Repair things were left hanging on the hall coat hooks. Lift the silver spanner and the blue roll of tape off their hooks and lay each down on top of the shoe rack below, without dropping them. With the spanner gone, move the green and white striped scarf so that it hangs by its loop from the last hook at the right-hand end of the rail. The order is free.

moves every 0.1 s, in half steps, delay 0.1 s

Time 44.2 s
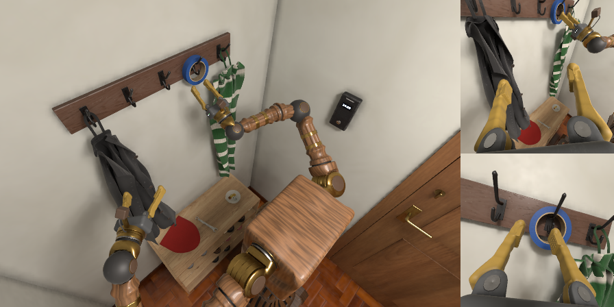C552 R467634435439453563572500569044e572662428 L433657335501513599596471503100e456704228

hold
hold
hold
hold
R493496508
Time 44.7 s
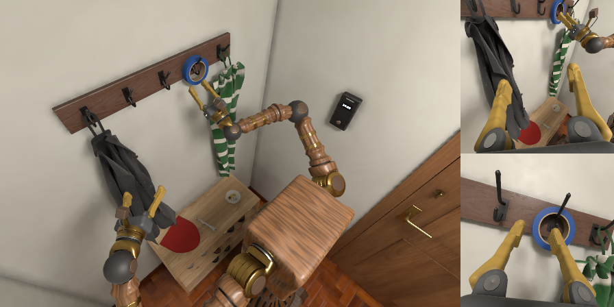C552 R466634435438453563572500570044e571662428 L434657335501513599596471503100e456704228

R483496520
R468496533
R460496542
R461490541
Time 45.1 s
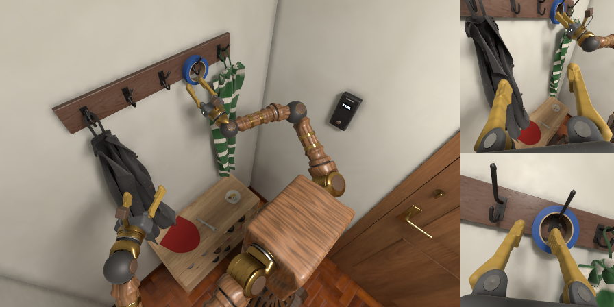C552 R461633440439453563572500570044e569664427 L434657335501513599596471503100e456704228

R468486536
R476484527
R483484520
hold
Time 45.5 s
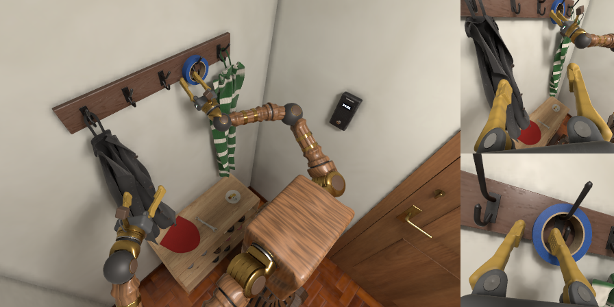C552 R455631446439453563572500570044e565664426 L434657335501513599596471503100e456704228

R497494503
hold
R504498495500500500460
R504498495500500500460
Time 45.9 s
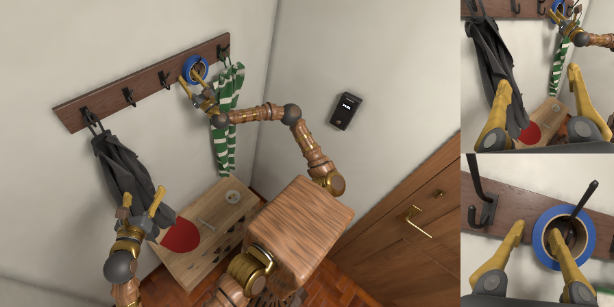C552 R455631447438453563572500570038e565665426 L434657335501513599596471503100e456704228

R504498495500500500460
R504498495500500500469
hold
hold
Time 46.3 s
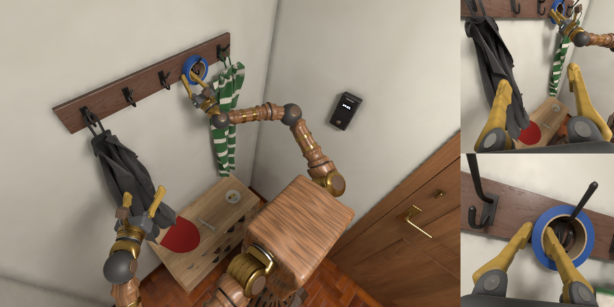C552 R455631447438453563572499570017e565664426 L434657335501513599596471503100e456704228

hold
hold
R507498495494500498500
R509494492488500492500
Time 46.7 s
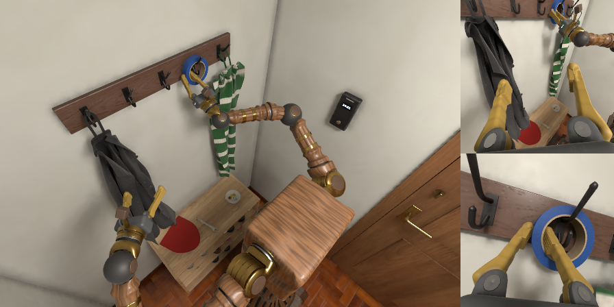C552 R455631447438453563572499570017e565664426 L434657335501513599596471503100e456704228

R512492489483500485500
R515488483477500480500
R519484482474500475500
R521480479471500472500
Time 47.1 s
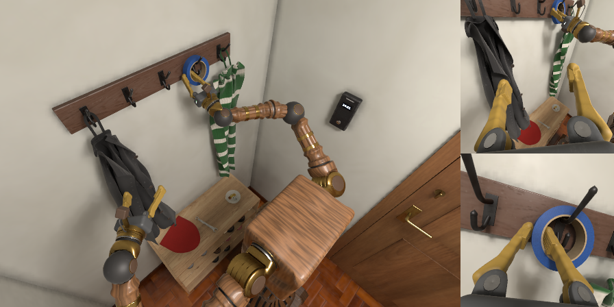C552 R456629446434468568572500569017e567660424 L434657335501513599596471503100e456704228

R521482476473500473500
R521482476474500475500
R522474474479500479500
R526462470483498483500
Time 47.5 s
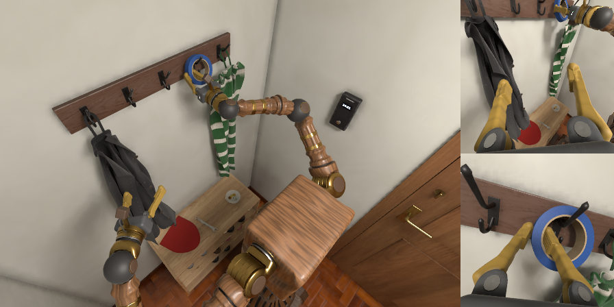C552 R459626442431489572572500569017e570653420 L434657335501513599596471503100e456704228

R533450465488498487500
R539444462489500488500
R544450456491500492500
R548462449492500493500
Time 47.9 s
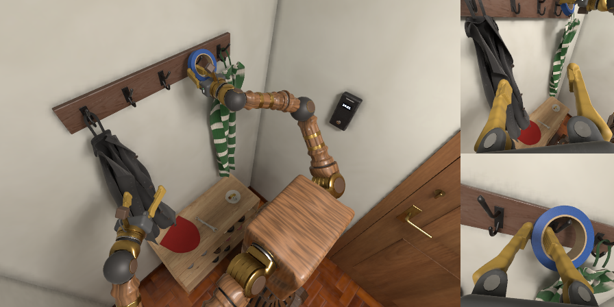C552 R465618437430499572572500570017e572647415 L434657335501513599596471503100e456704228

R553482443495500496500
R559498442
R552508450
R539508462
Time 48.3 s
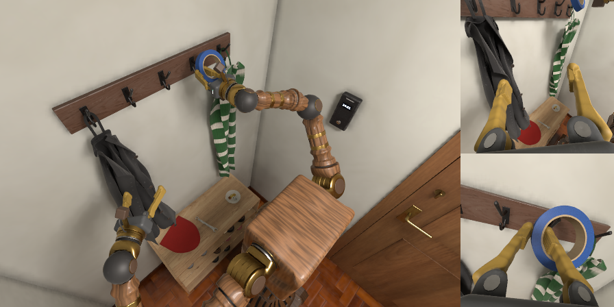C552 R474617427430501572572500570017e578644414 L434657335501513599596471503100e456704228

R523506477
hold
hold
hold
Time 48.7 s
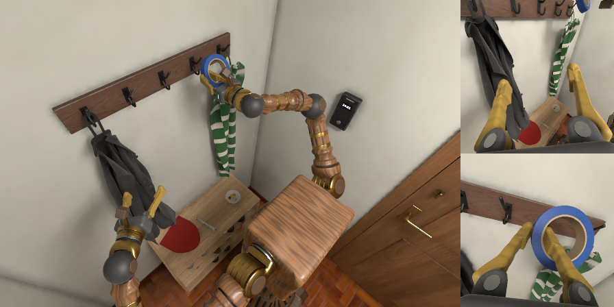C552 R476617425430502572572500570017e580643414 L433657335501513599596471503100e456704228

R504498495
hold
hold
R502518494498498496500
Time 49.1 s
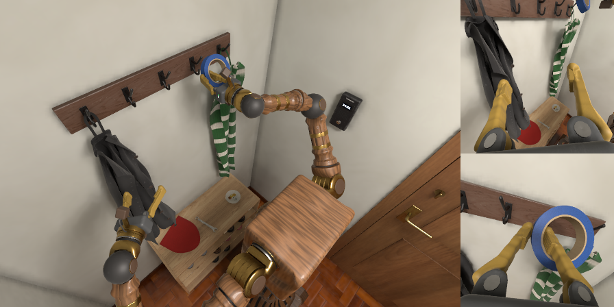C552 R476617425430502572572500570017e580643414 L434657335501513599596471503100e456704228

R504540493497494492500
R506574490492492488500e487540539
R508598488490488484500
R508620485489486479500
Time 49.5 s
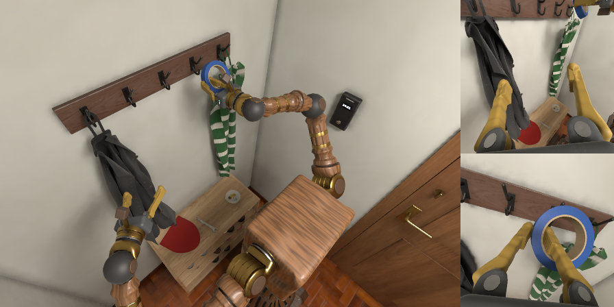C552 R476628424428508569569498573017e581647418 L434657335501513599596471503100e456704228

R509630484487484478500
R510636482486484477500
R510636482486484477500
R510636482486484477500
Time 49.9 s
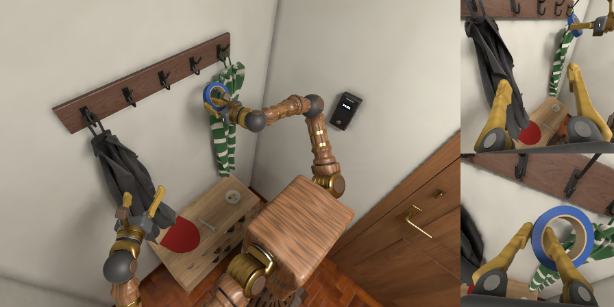C552 R477651422424522561561496579017e584653425 L434657335501513599596471503100e456704228

R509636481487484475500
R509638481486484477500
R509636481486484477500
R510638480487482478500e487570539
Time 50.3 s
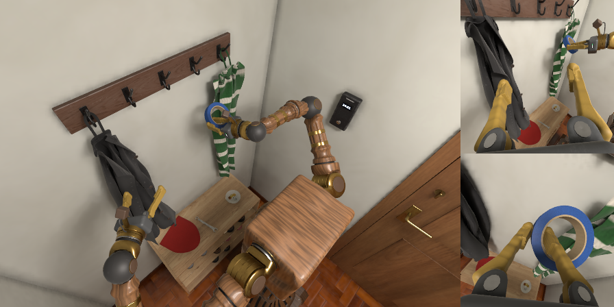C552 R478674419422537551553494585017e585661431 L434657335501513599596471503100e456704228

R512636481489484477500e485572538
R510636482489484477500e485570535
R510636482487484478500e484570531
R510636482489484479500
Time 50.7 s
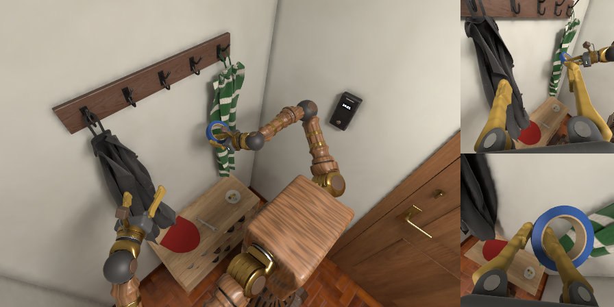C552 R479698417424550541544494590017e584670437 L434657335501513599596471503100e456704228

R510636482489484479500
R509636484490484481500
R507636483490486481500
R507636483490486481500
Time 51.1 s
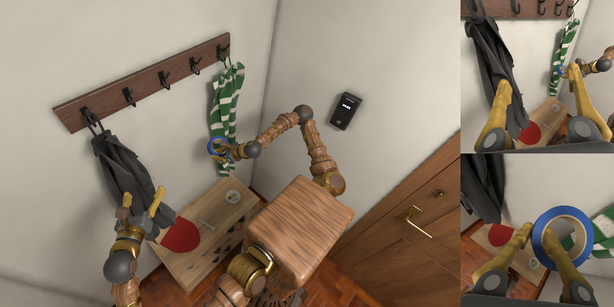C552 R480721415427561530535495594017e583680441 L434657335501513599596471503100e456704228

R507636483492486482500
R509636484493486483500e477582511
R508636485493486483500
R508636485493486483500
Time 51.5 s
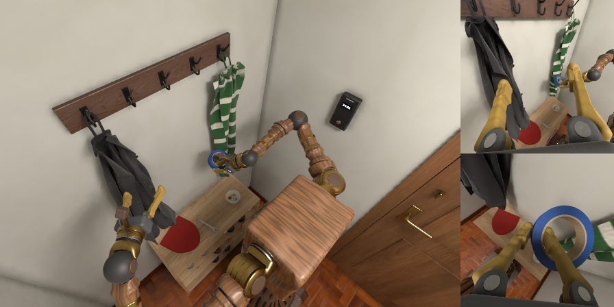C552 R481748412432570520526497597017e580692443 L434657335501513599596471503100e456704228

R506636487495488485500
R508634485496488486500
R508634485496488486500
R506636487495488488500
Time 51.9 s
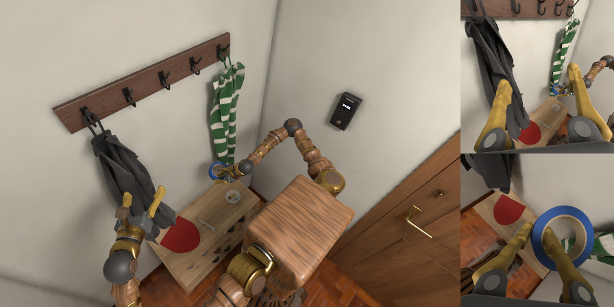C552 R481768411436576514519498598017e577703443 L434657335501513599596471503100e456704228

R506636487495488488500
R505636488496488489500
R505634488498488490500
R506634490498488490500e469576475
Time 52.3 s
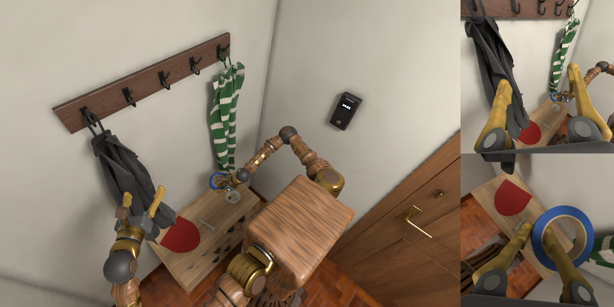C552 R481792410441580508512500599017e573715441 L434657335501513599596471503100e456704228

R506634490501488490500
R504634490499488492500
R504634490499490492500
R505634488499490492500
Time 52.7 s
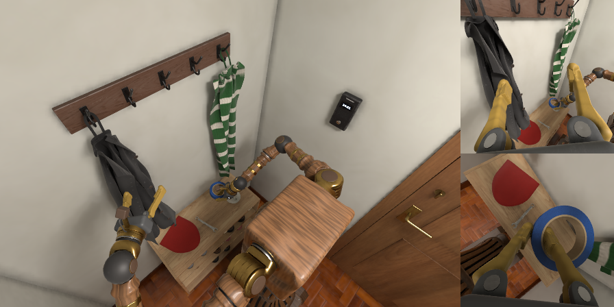C552 R481815408445584503505500600017e569728436 L434657335501513599596471503100e456704228

R506632490499490492500
R508622488499490492500
R508608488499490492500
R506582490
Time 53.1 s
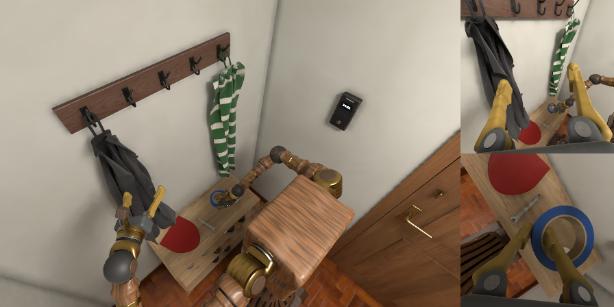C552 R481837407450586499499501600017e563739428 L434657335501513599596471503100e456704228

R507558492501496496500
R508532494
hold
hold
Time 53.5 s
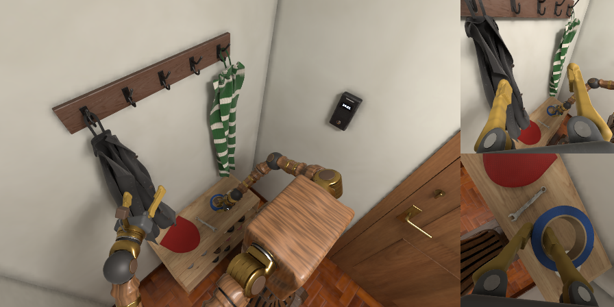C552 R481845407451587498497500600017e561743424 L434657335501513599596471503100e456704228

hold
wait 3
R511498494
hold
hold
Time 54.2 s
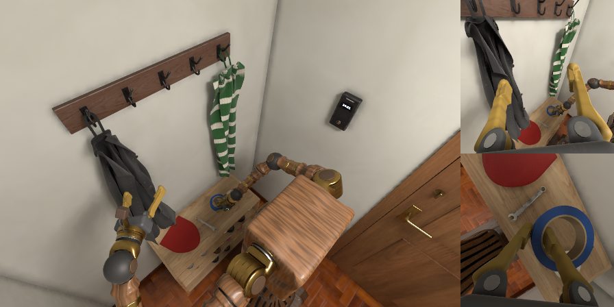C552 R481845407451587498497500600017e561743424 L434657335501513599596471503100e456704228

hold
R509500492 L505498497
R509508492e479506487 L505506497e489486512
R509524492e479520487 L505522497e489500512
R511542494e479538487 L505540497e491518511
R511558494e478552483 L505556497e492532509
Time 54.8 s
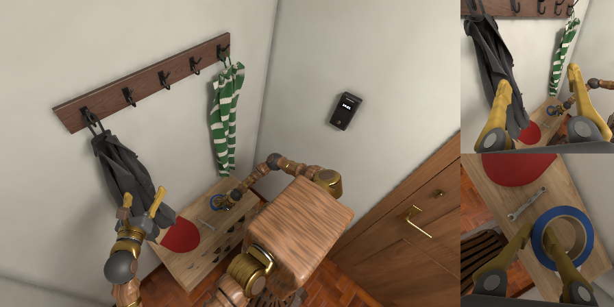C552 R481847407451587498497500600017e561747424 L434659335501513599596471503100e456707228

R509564492e477558480 L505562497e492538509
R509558492e478554483 L505556497e491536511
R509554492e478550486 L505552497e491532511
R511552494e479548487 L505550497e489530512
